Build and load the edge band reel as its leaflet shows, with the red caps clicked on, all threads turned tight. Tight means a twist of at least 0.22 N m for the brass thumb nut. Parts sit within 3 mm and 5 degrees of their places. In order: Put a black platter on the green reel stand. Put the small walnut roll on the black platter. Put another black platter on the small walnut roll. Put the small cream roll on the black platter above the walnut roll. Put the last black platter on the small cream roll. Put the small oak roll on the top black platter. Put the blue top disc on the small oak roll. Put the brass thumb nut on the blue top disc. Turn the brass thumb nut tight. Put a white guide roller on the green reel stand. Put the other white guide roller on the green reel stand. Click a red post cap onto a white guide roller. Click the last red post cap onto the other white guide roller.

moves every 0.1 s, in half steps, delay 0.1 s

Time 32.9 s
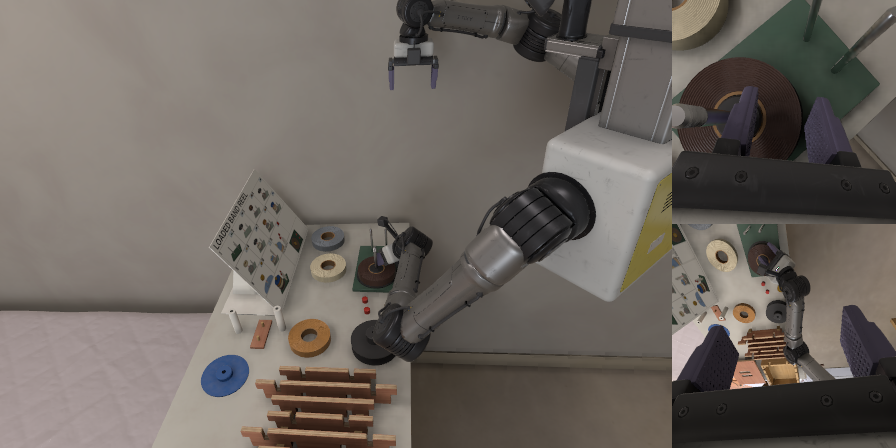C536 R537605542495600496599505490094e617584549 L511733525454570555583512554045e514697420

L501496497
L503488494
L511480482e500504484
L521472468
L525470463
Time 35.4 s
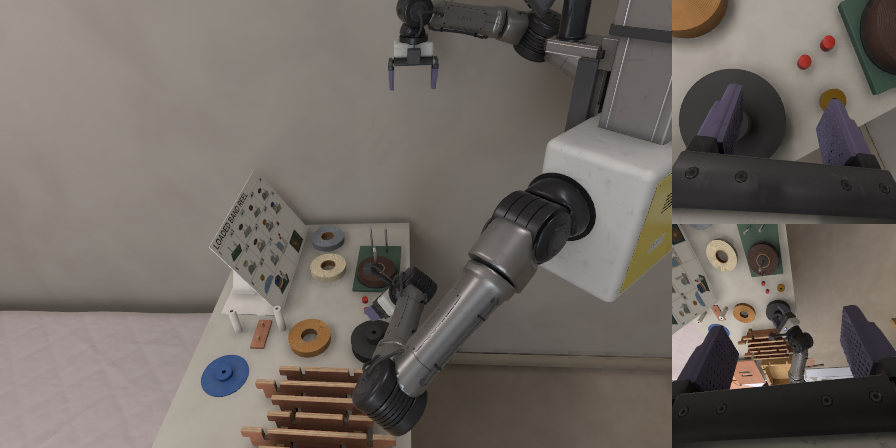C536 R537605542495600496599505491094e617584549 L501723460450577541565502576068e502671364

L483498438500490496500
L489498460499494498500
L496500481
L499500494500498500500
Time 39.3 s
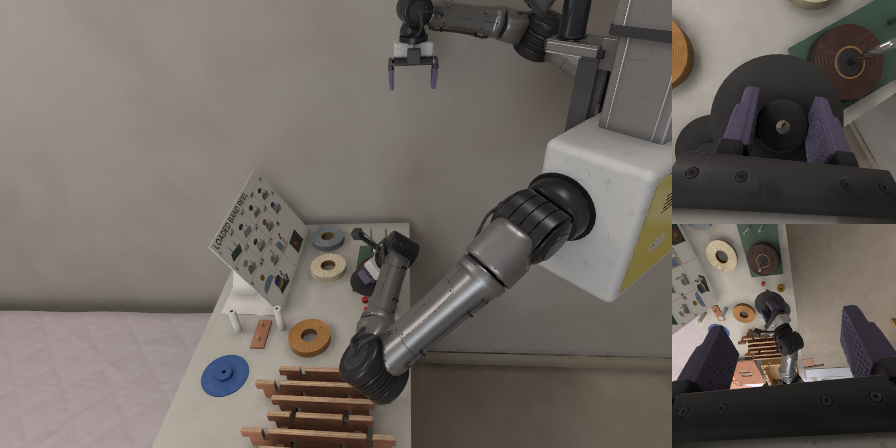C536 R537605542495600496599505490094e617584549 L499708488459578547575500566043e497680390

L510494600500514500500
L510506600503514501500
L509512594503512501500
L508514576501510502500
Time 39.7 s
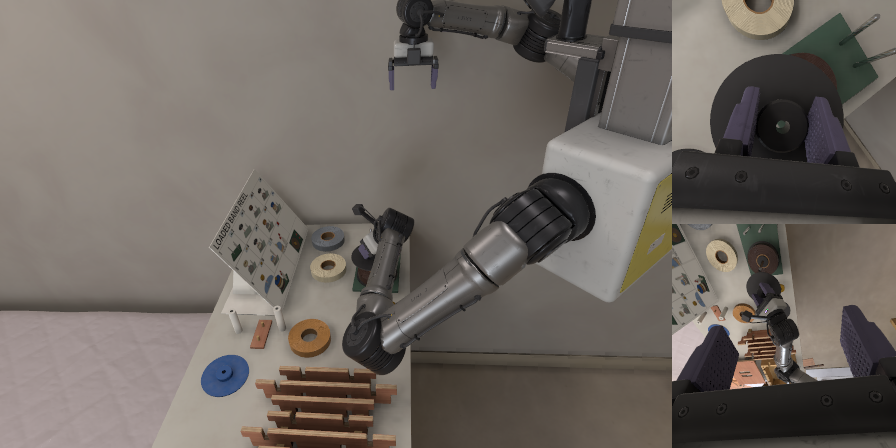C536 R537605542495600496599505490094e617584549 L501707509464578551581500558043e499686409

L506510556500508500500
L503506530
L501504511502502499500
hold
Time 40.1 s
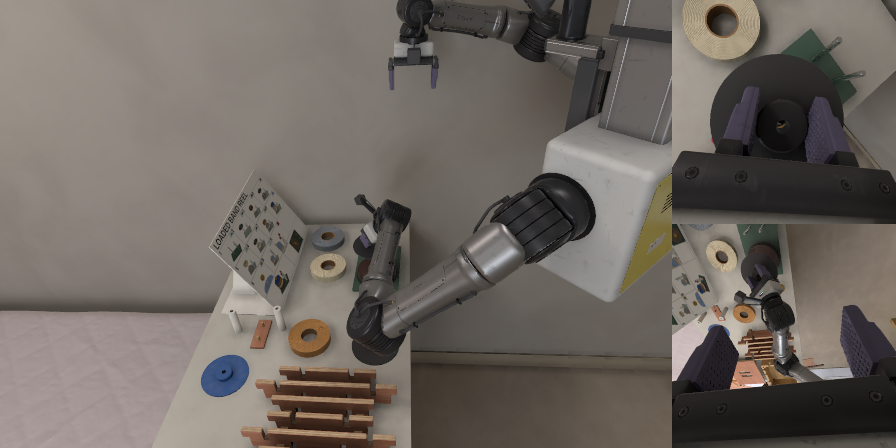C536 R537605542495600496599505490094e617584549 L502709520466578553584500554043e500687416

L499500498500500500500
hold
hold
L500504500
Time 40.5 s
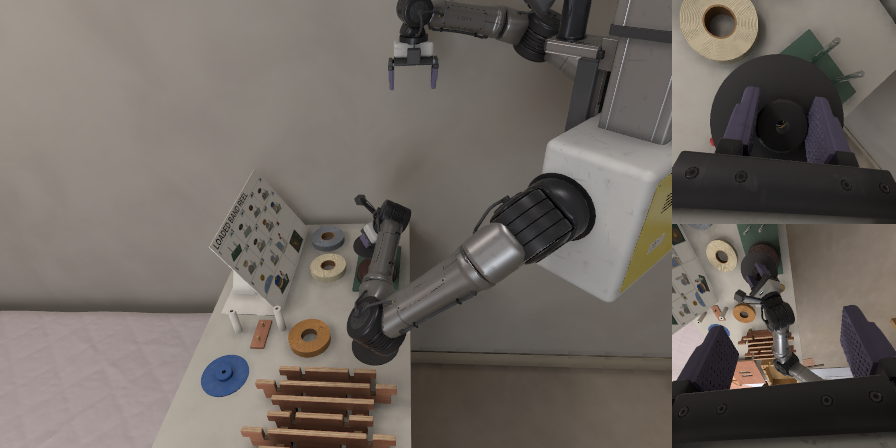C536 R537605542495600496599505490094e617584549 L502709520466578553584500554043e500687416

L498510501
L498512501
L499510498
L499508498
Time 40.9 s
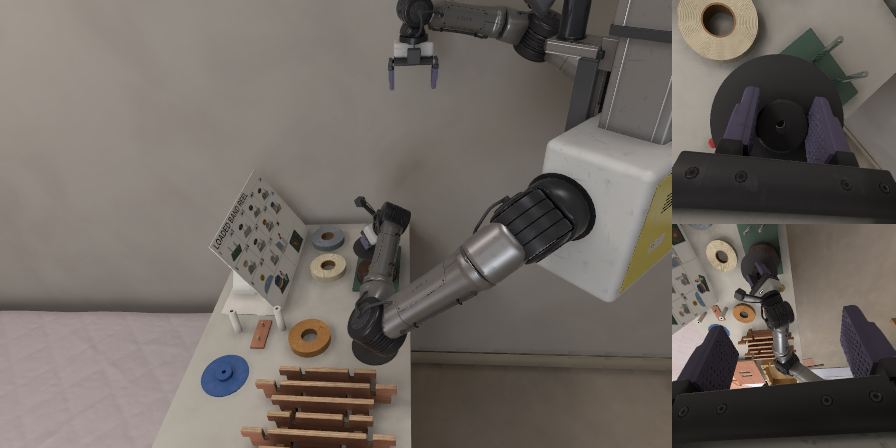C536 R537605542495600496599505490094e617584549 L502711520466578553584500554043e501687416

L500508500
hold
hold
hold
L500510500
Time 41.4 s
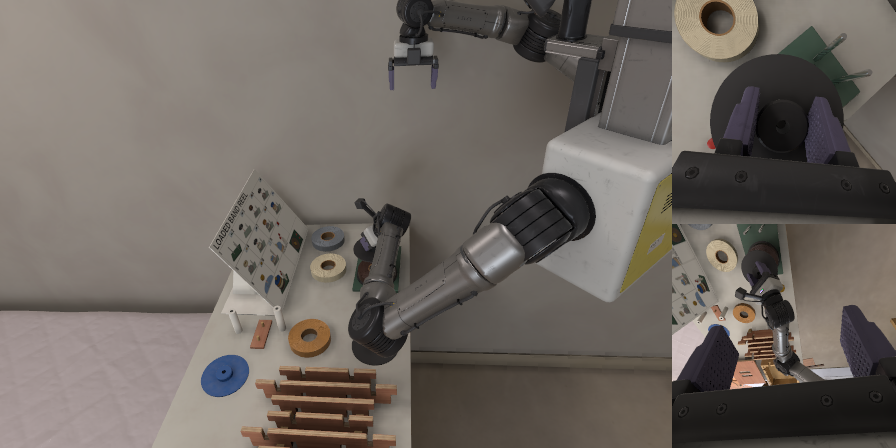C536 R537605542495600496599505490094e617584549 L502712520466578553584500554043e501687416

L500522500
L500528500
L500524500
L500514500
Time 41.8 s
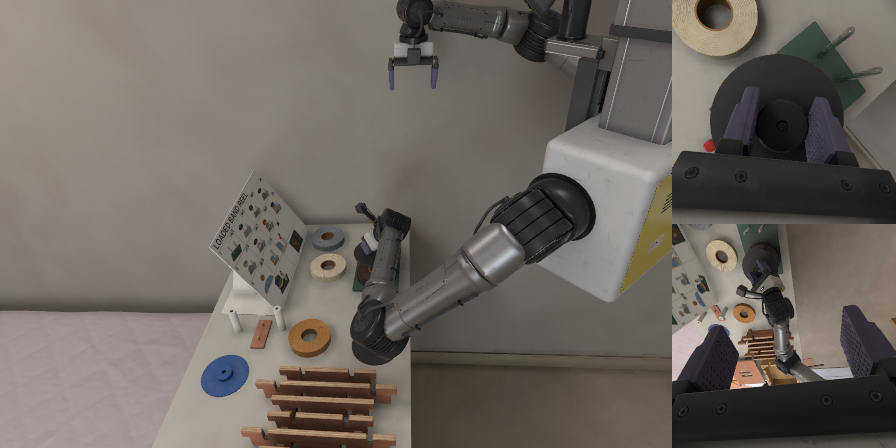C536 R537605542495600496599505490094e617584549 L502717520466578553584500554043e502689415

hold
hold
hold
L500512500
L500526500
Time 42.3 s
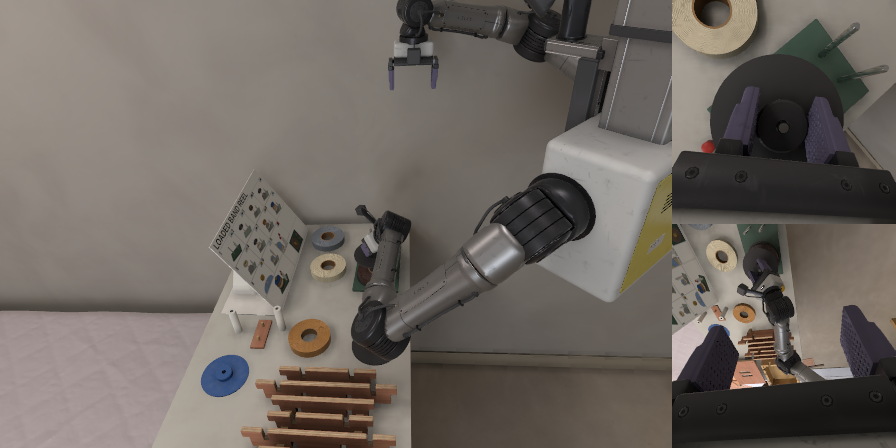C536 R537605542495600496599505490094e617584549 L502718520466578553584500554043e503689415

L500540500e518516495
L500548500
L500548500
L500538500
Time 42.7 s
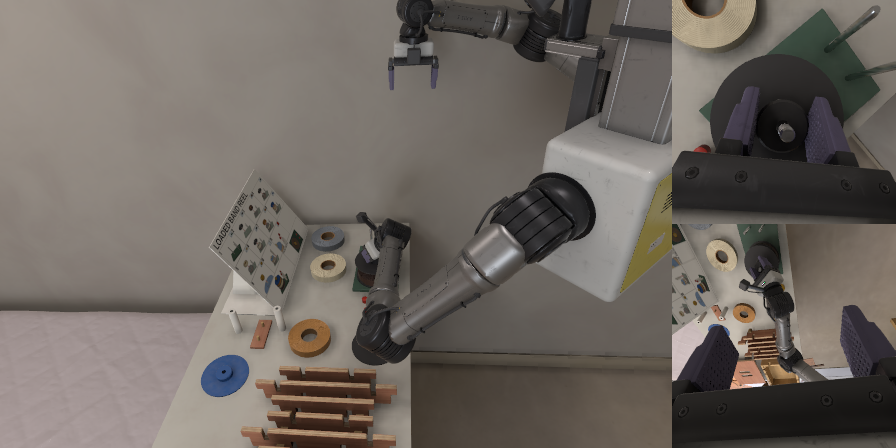C536 R537605542495600496599505490094e617584549 L502727520466578553584500554043e506692414

L500522500
L500512500
hold
hold
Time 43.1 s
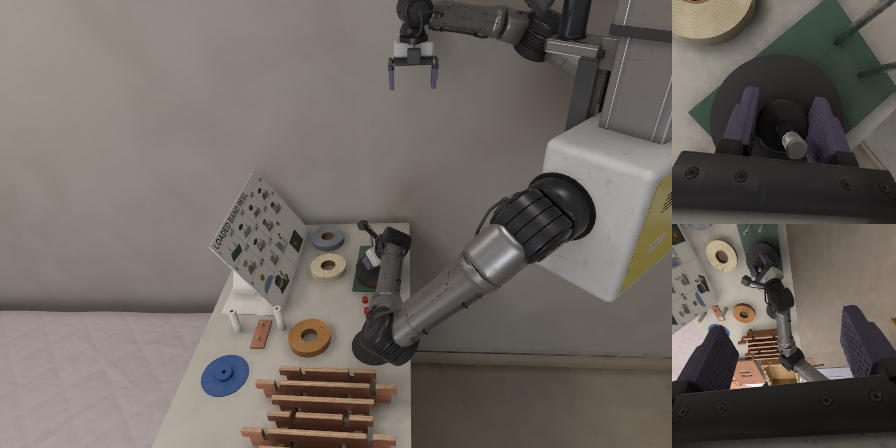C536 R537605542495600496599505490094e617584549 L502731520466578553584500554043e507693414

L500502500500500500510
hold
hold
hold
hold
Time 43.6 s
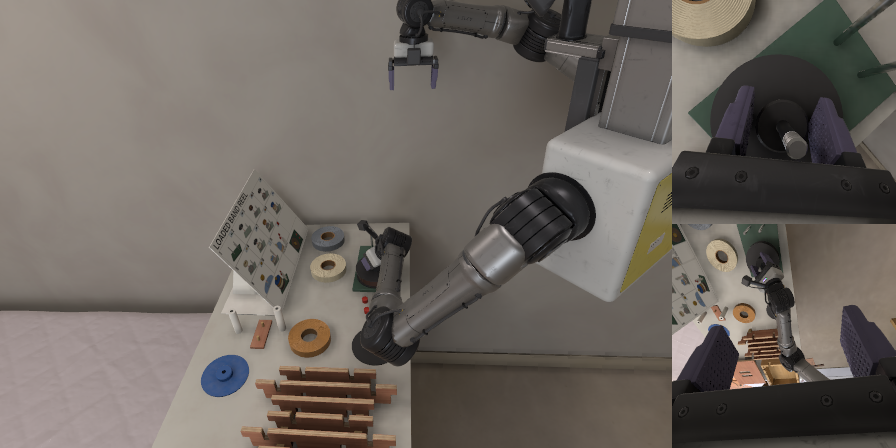C536 R537605542495600496599505490094e617584549 L502731520466577553584500554053e507693414

hold
L503498496
L506490490
L508476489
L509464492500498500500
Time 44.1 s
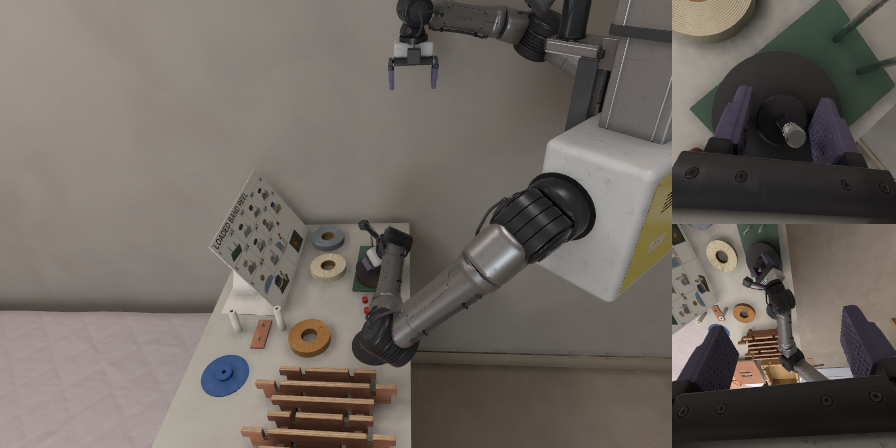C536 R537605542495600496599505490094e617584549 L503729518466578553584500554053e506692413

L500456509502496499500
L485454531503494498500
L461462540505492497500
L436474534508492498500
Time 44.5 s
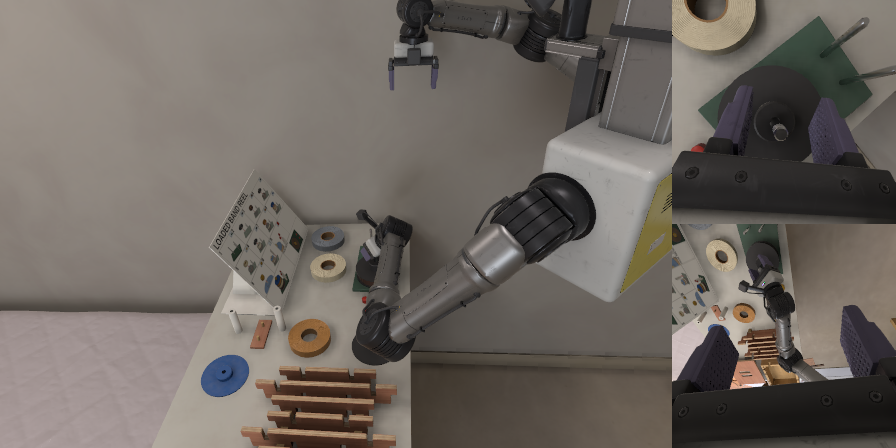C536 R537605542495600496599505490094e617584549 L500720523465577554582497558053e504690417

L415486516510492497500e484484504
L399494500510490497500e481482490
L393502489508490498500e480480486
L392508488508492498500e481482487
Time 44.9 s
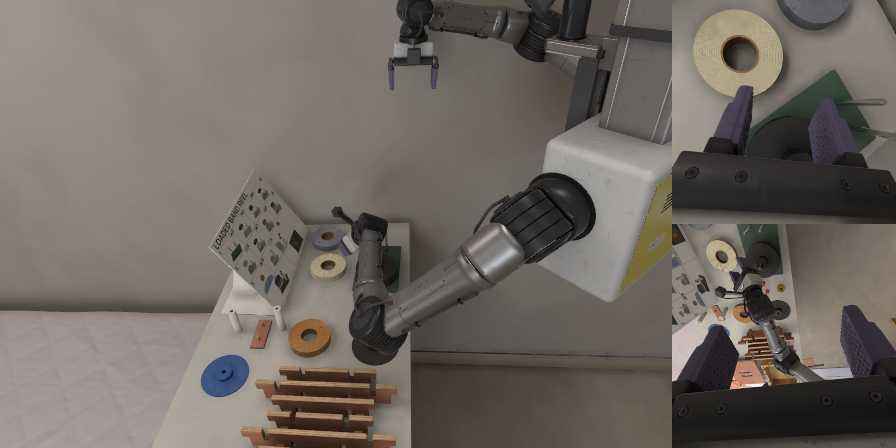C536 R537605542495600496599505490094e617584549 L482718525463574556578492562053e501687418

L404520488510492497500
L417536487508492498500
L436542488505492497500
L458536491503494498500
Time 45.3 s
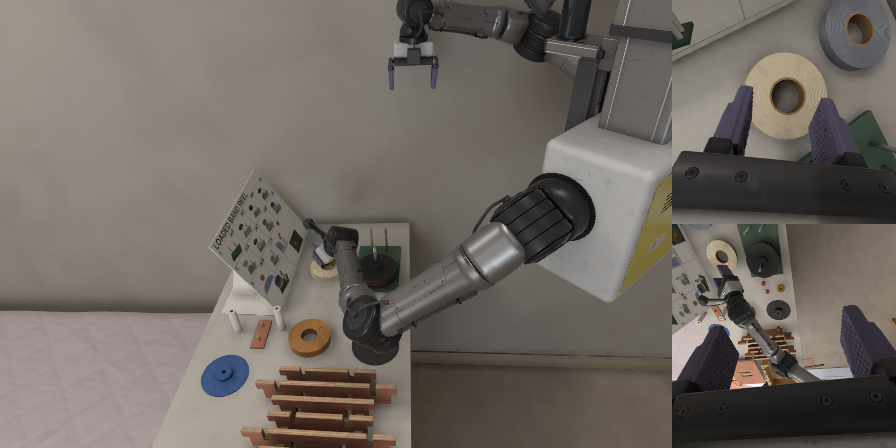C536 R537605542495600496599505490094e617584549 L461724522461572558573486566053e498684416

L479524496
L494512497502500499500
hold
L500500500
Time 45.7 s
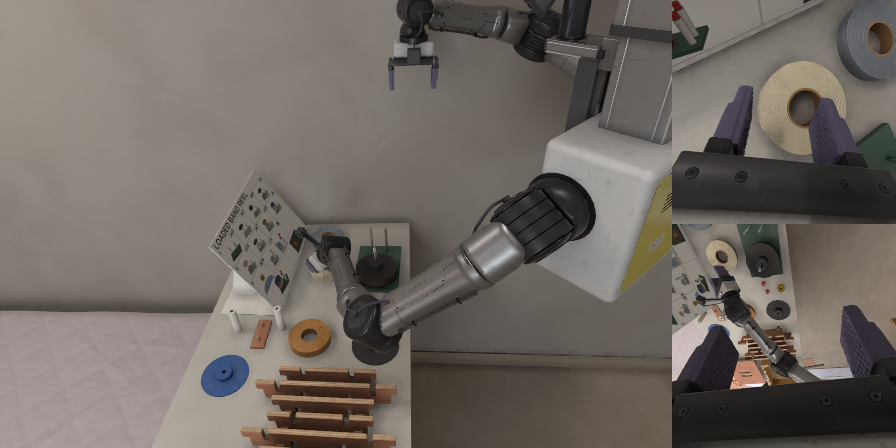C536 R537605542495600496599505490094e617584549 L458728521461571558573485567053e499685416

hold
hold
L496510505
L492522511
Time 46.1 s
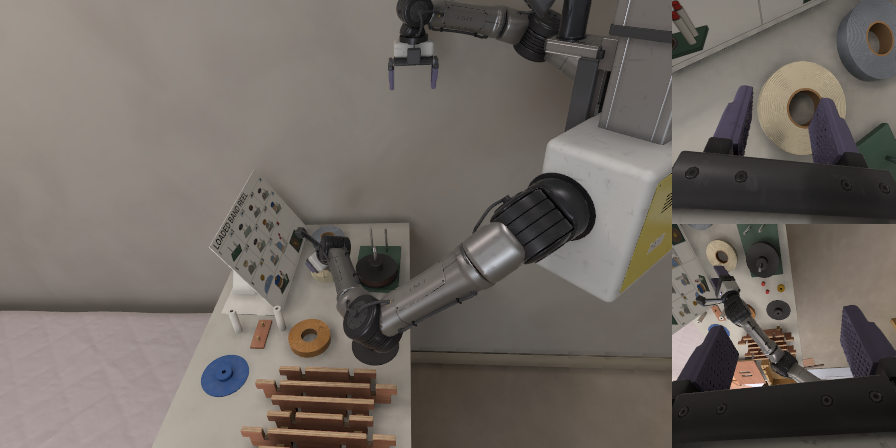C536 R537605542495600496599505490094e617584549 L458728521461571558573485567053e499685417

L489536518
L487542521
L489538518
L493530508
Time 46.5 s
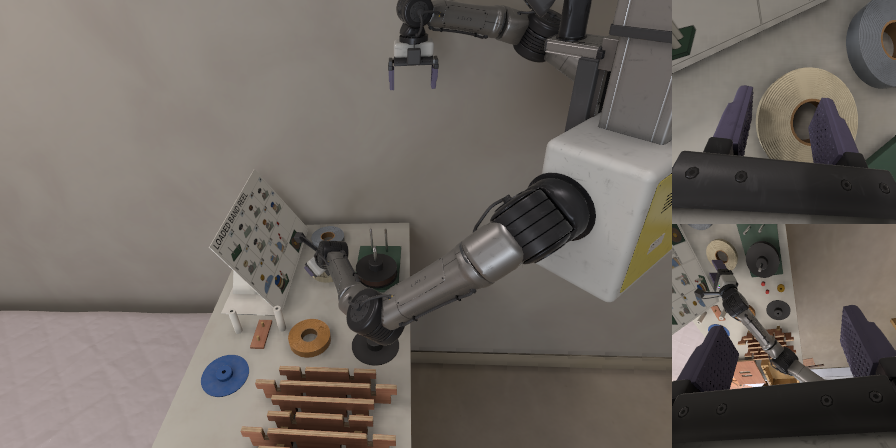C536 R537605542495600496599505490094e617584549 L455736526461571558573485567053e501686424

L498522501
L500514500
hold
hold
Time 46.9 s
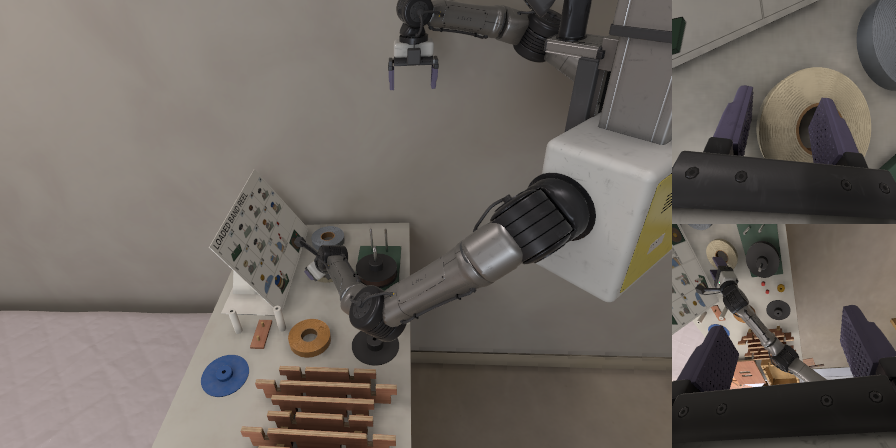C536 R537605542495600496599505490094e617584549 L455740526461571558573485567053e502686425

hold
hold
L500500500500500500469
hold
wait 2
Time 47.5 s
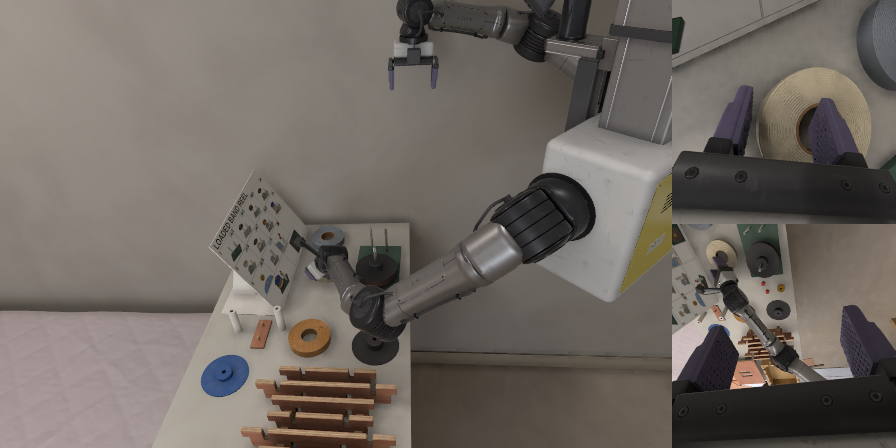C536 R537605542495600496599505490094e617584549 L455740526461571558573485567049e502687425

hold
hold
L500498500
L500492500
L502482499
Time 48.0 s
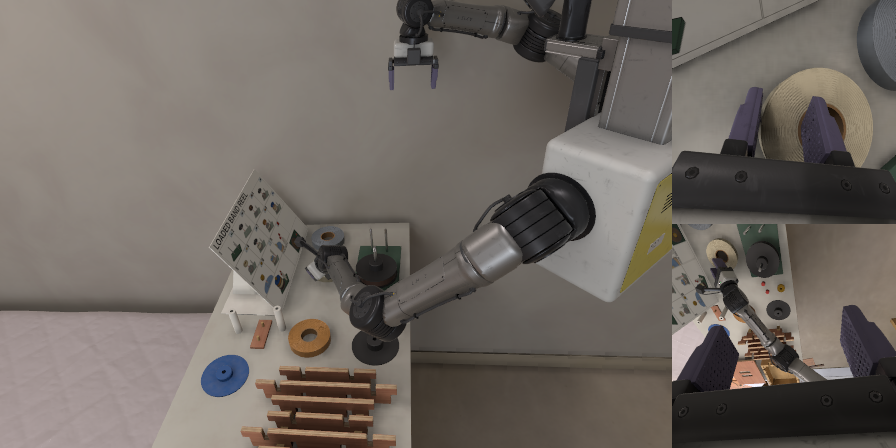C536 R537605542495600496599505490094e617584549 L455740526461571558573485567038e502687425

L508462498
L516442496500502500500
L526424492500506500500e485488465
L535414489500508500500
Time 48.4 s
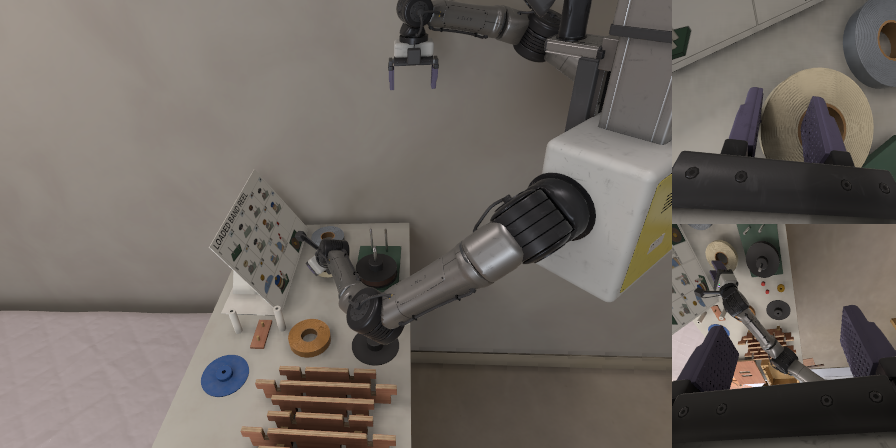C536 R537605542495600496599505490094e617584549 L458730525461571558573486566037e499684420

L540408489500508500500
L541410488500508500500
L546416488502508499500
L554432486502510499500
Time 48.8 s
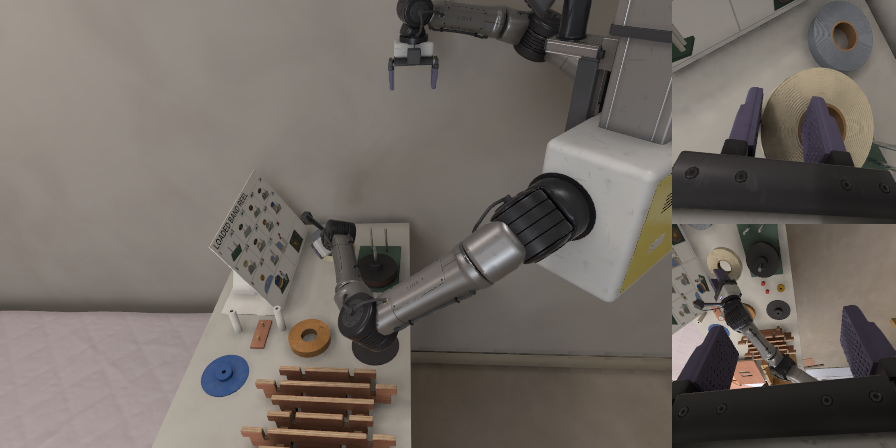C536 R537605542495600496599505490094e617584549 L466711522465571561577486562037e495680413

L567460481500510500500
L579486476499508498500
L586506474501508497500e517520472
L582514474502508499500
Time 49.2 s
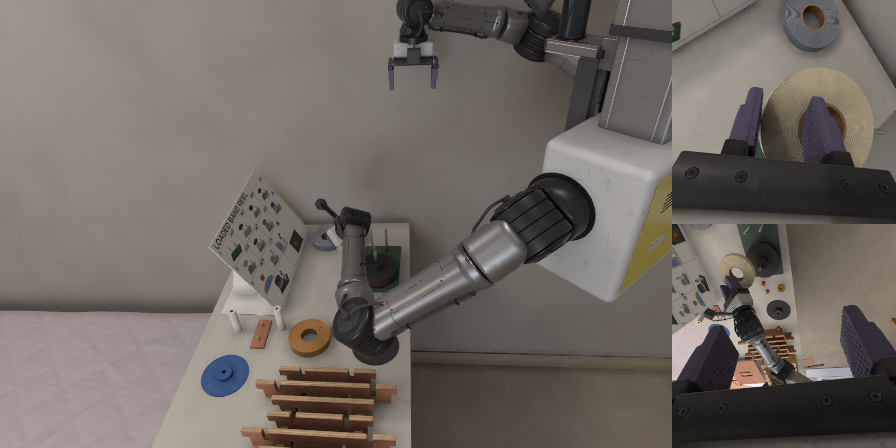C536 R537605542495600496599505490094e617584549 L481704518469571563581486557037e495681407

L563514481
L540508489500504500500
L519502496
hold
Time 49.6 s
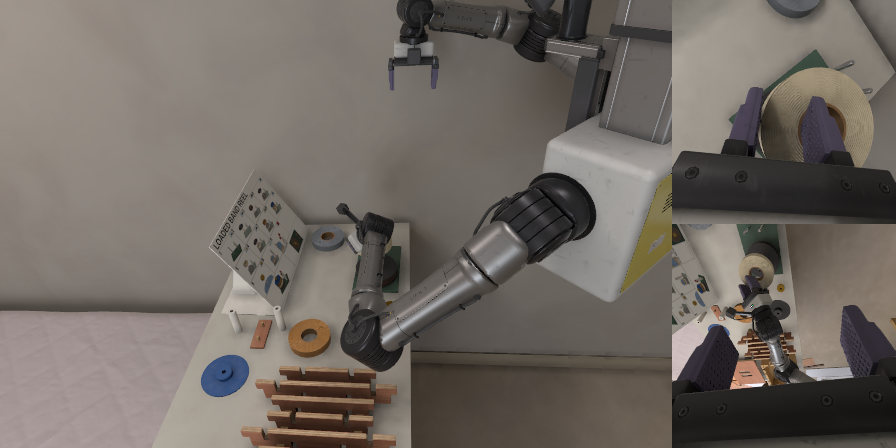C536 R537605542495600496599505490094e617584549 L493707514471571564583486554037e497683404

hold
hold
L500520500
L500544500500500500500
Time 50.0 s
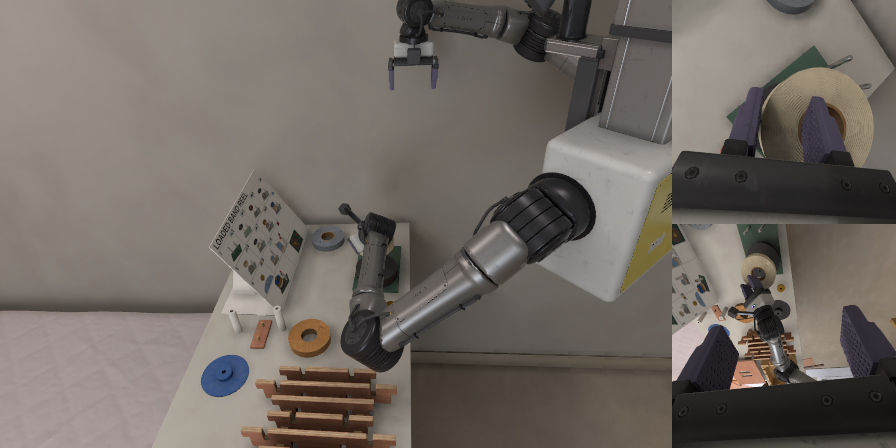C536 R537605542495600496599505490094e617584549 L493708514471571564583486554037e498683404

L502562499498500501500
L502566499499500503500
L502554499
L499534498
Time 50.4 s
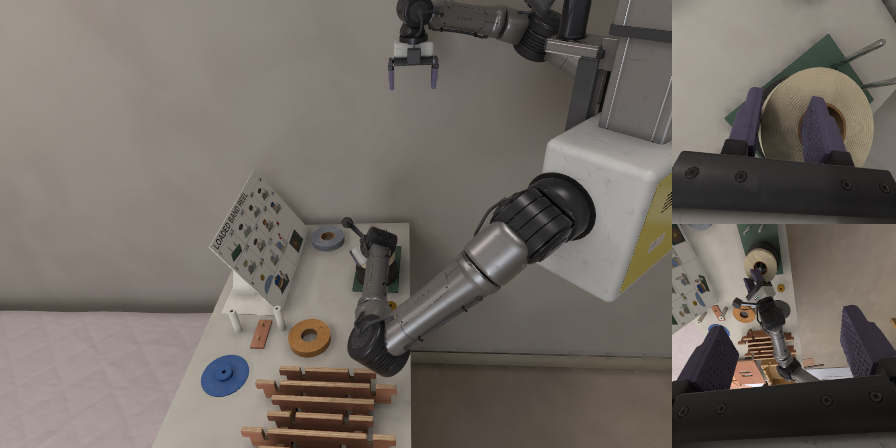C536 R537605542495600496599505490094e617584549 L493720514470571563583487554037e501687403

L499518498
L500514500e510510501
L501514502
L501512502
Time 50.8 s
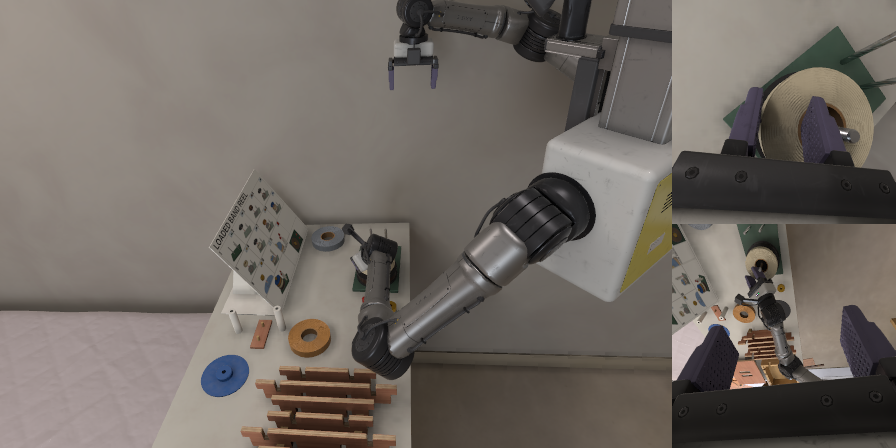C536 R537605542495600496599505490094e617584549 L493725514470571564583487554037e503689403

L499506498
hold
hold
L500500500
L500500500500500500510
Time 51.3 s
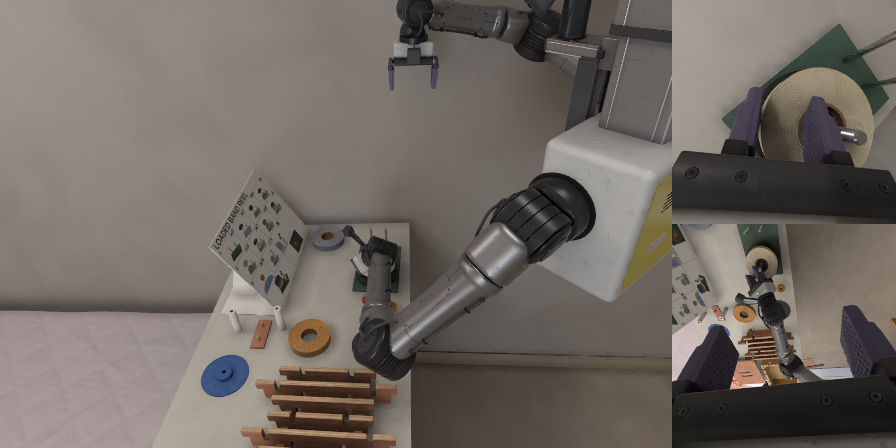C536 R537605542495600496599505490094e617584549 L493726514470571564583487554037e503689403

L500500500500500500507
hold
hold
hold
L503492496
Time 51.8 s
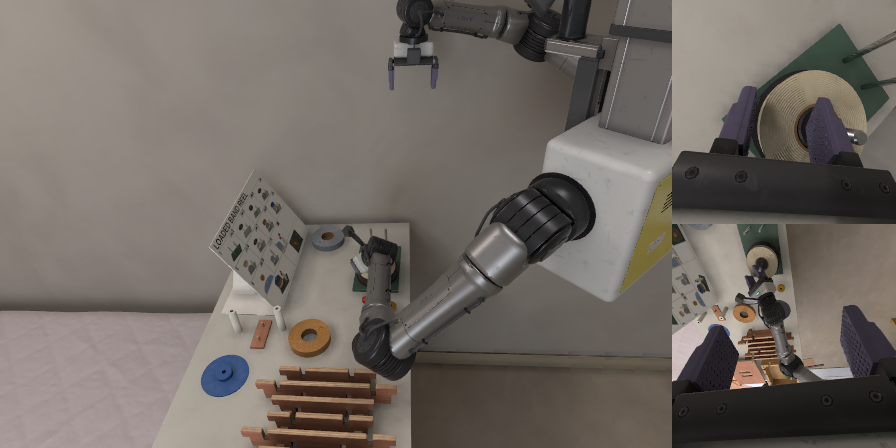C536 R537605542495600496599505490094e617584549 L493726514470571564583487554047e503689403

L506484490
L514474476
L523470464
L523474464
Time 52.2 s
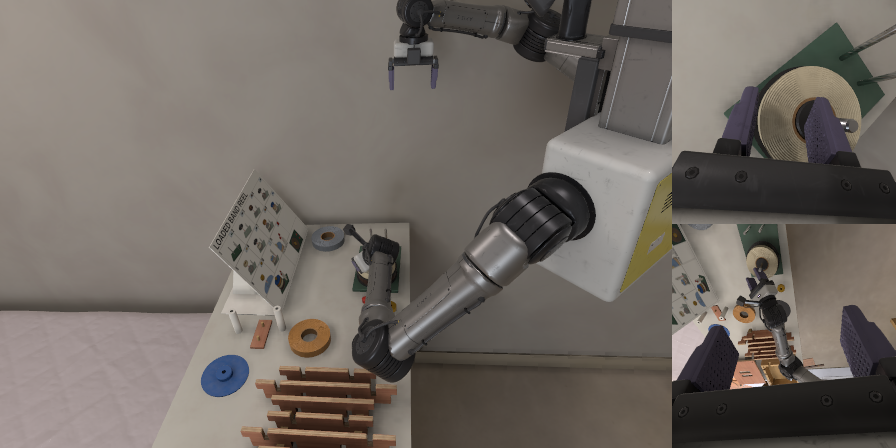C536 R537605542495600496599505490094e617584549 L495723512470571564583487554044e503688401

L519482473
L511490487
hold
hold
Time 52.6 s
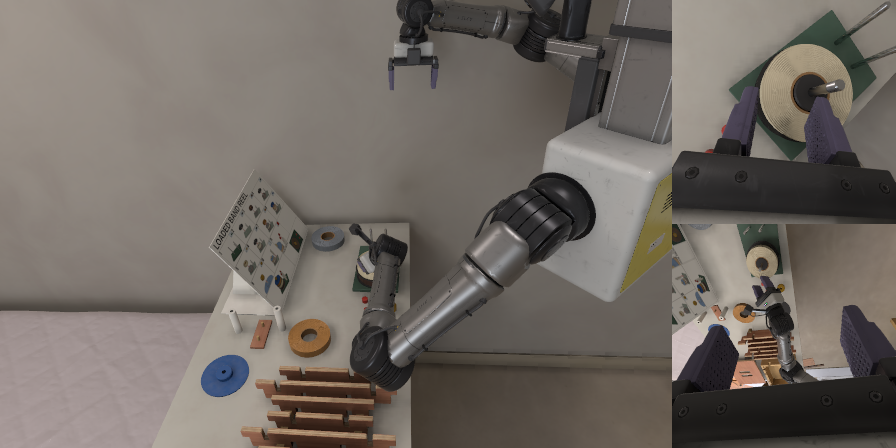C536 R537605542495600496599505490094e617584549 L499719506470571564583487554044e502686395

hold
L498504485497498499524
L498508464495494498500
L498512432492488498500
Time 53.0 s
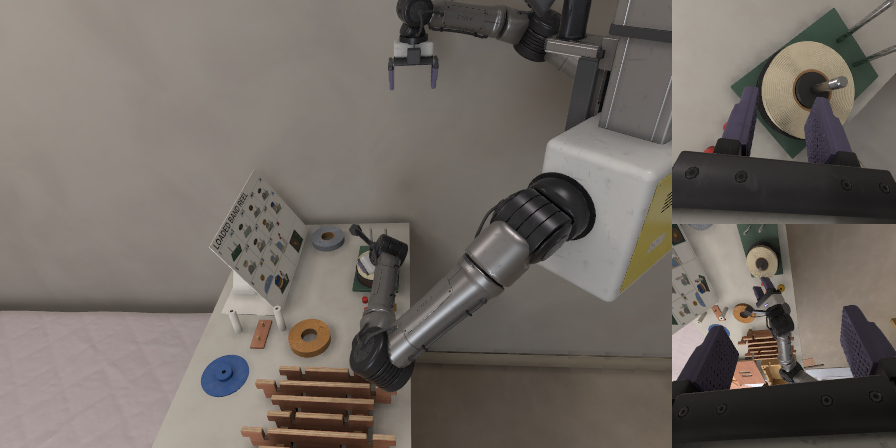C536 R537605542495600496599505490094e617584549 L499719502469572562582488556044e501686393

L499516409489484497500e506482433
L498520391486482499500
L498524386485480497500
L497524385485480497500
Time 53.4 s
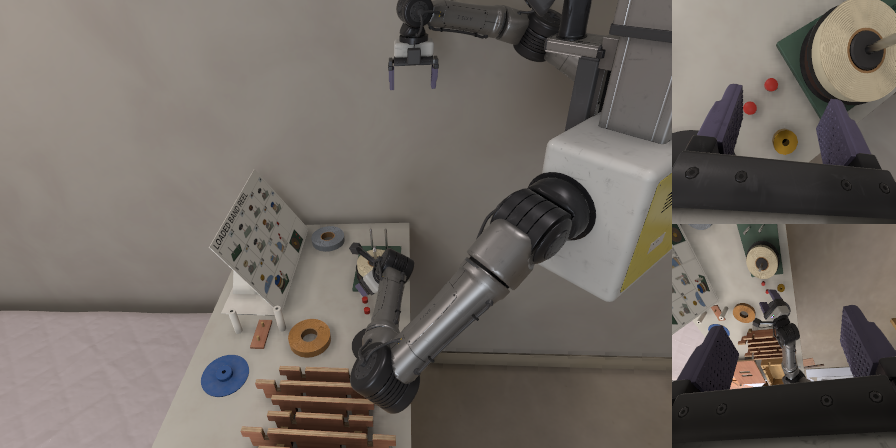C536 R537605542495600496599505490094e617584549 L498723480463578550574492567068e502680377

L497522385485480497500
L500520390485480497500
L499518400487482498500
L499514425490486499500
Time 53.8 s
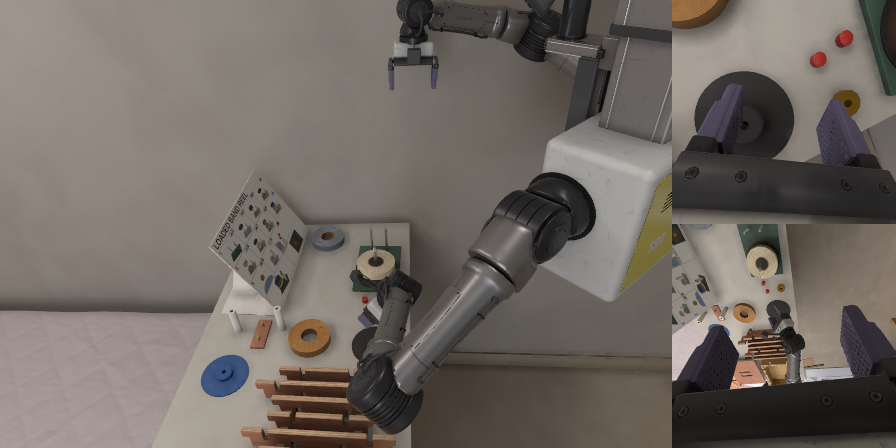C536 R537605542495600496599505490094e617584549 L498727460459583538565497576068e501671366

L499510450493490499500
L499504478
hold
hold
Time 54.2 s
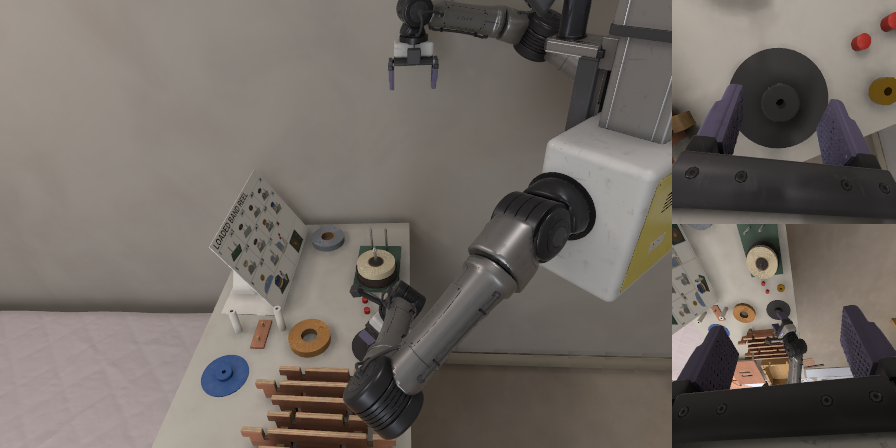C536 R537605542495600496599505490094e617584549 L498729450457585532560500580068e501664360

hold
L497514504
L494528506e513524502
L490540510e515532506
L487546510499500498500e515532510
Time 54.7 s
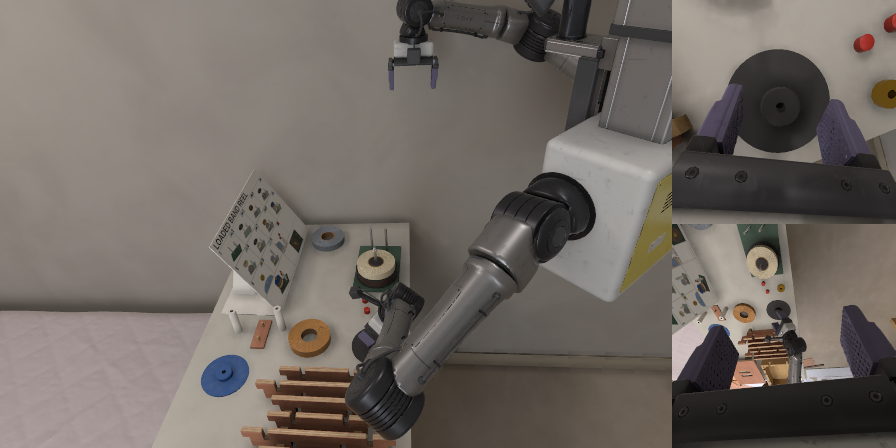C536 R537605542495600496599505490094e617584549 L497733451457585532560500580068e503668361

L491542508
L495532503
L500522500
L500514500
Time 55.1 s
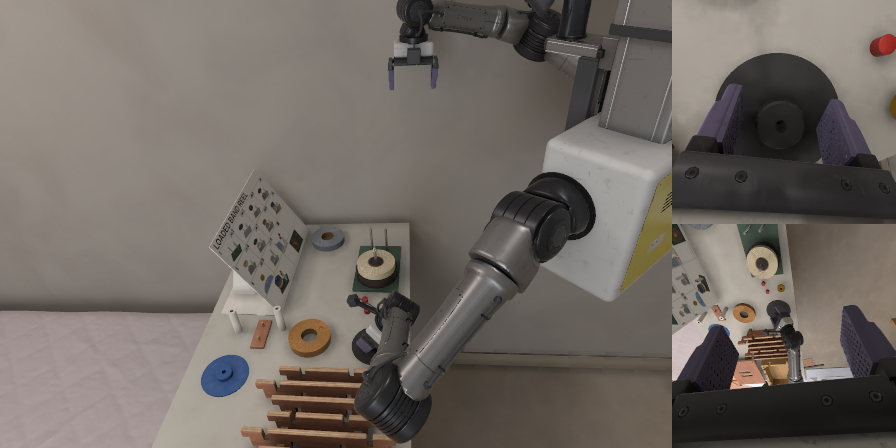C536 R537605542495600496599505490094e617584549 L495741453458585532560500580068e505672362

hold
hold
hold
L500500500500500500461
L500500500
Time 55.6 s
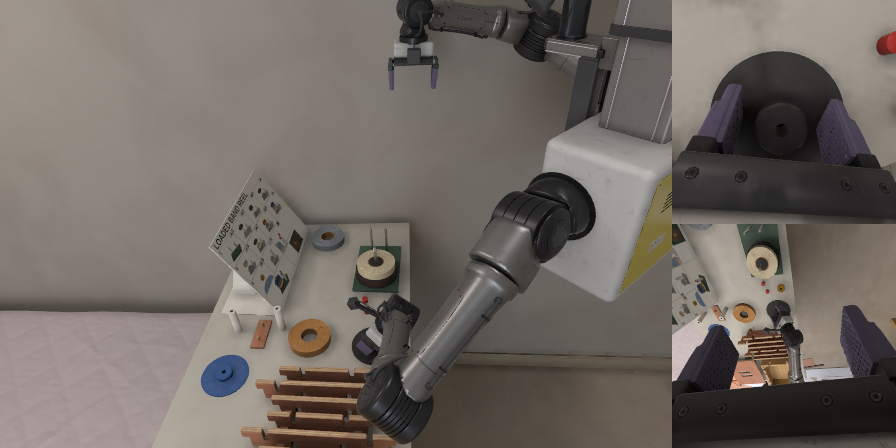C536 R537605542495600496599505490094e617584549 L495742453458585532560500580068e505673363

hold
hold
hold
hold
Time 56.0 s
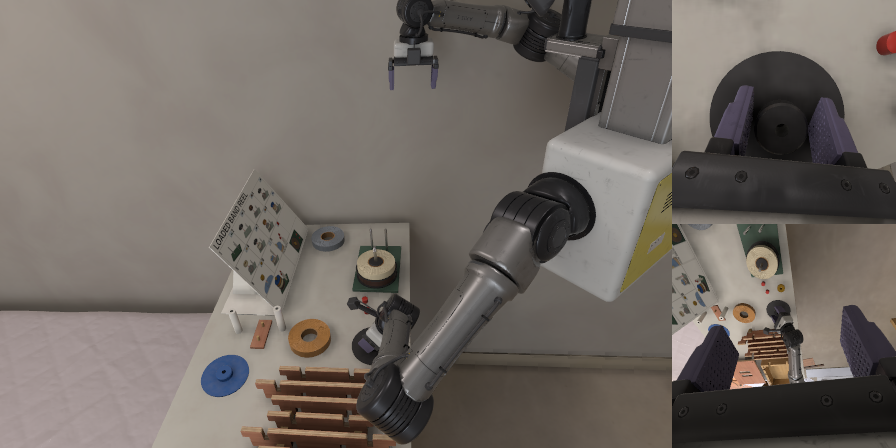C536 R537605542495600496599505490094e617584549 L495742453458585532560500580043e505673363

hold
hold
L500496500
L499488503
L501474513500502500500
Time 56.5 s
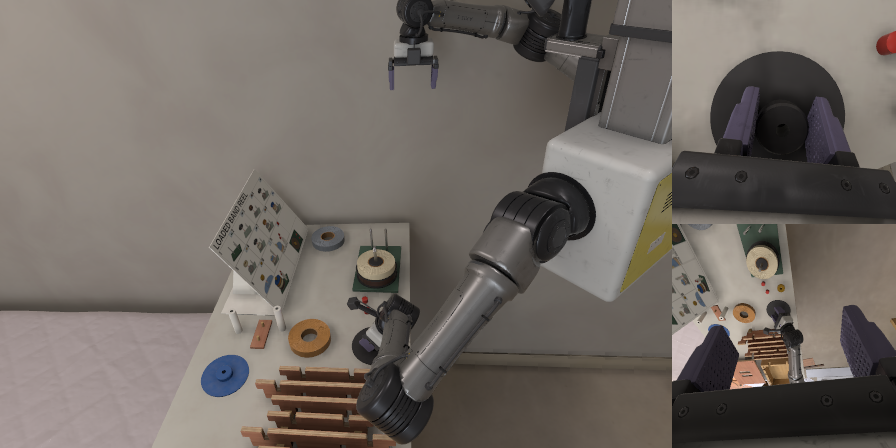C536 R537605542495600496599505490094e617584549 L495742453458585532560500580043e505672363

L502458529500506500500
L505442550500508500500
L506434568500510500500
L507430581500512500500
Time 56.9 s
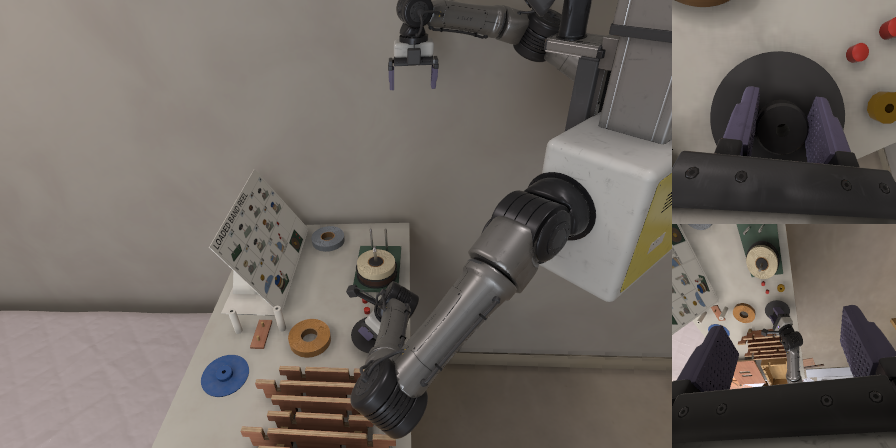C536 R537605542495600496599505490094e617584549 L496734458459585533563500577043e502672365

L507428586500514500500
L510428586500514500500
L510428586502514499500
L508434587502514499500e490526584
